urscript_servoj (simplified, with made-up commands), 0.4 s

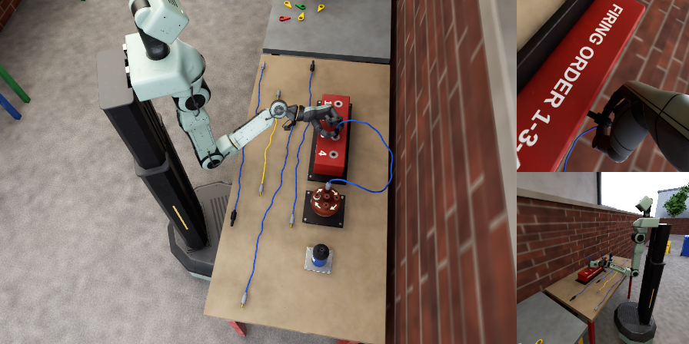R joints -11 -6 121 -50 -49 -40, 608 -76 999, 46 -87 -19, 88 47 -1, 5, tips 23 38 128, 25 72 130, 8 54 74, -14 52 66. Torso joints 646. Base. Camera 142 -889 2345, 7 48 -88, 97 -25 -6
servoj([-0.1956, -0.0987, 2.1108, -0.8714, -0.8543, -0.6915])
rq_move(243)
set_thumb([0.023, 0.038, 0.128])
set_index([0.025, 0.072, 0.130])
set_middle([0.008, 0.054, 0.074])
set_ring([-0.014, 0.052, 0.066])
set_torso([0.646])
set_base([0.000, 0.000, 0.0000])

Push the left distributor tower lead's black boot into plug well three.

servoj([-0.1956, -0.1062, 2.0915, -0.8914, -0.8364, -0.6620])
rq_move(255)
set_thumb([0.027, 0.065, 0.113])
set_index([0.030, 0.047, 0.114])
set_middle([0.008, 0.054, 0.075])
set_base([0.000, 0.000, 0.0004])
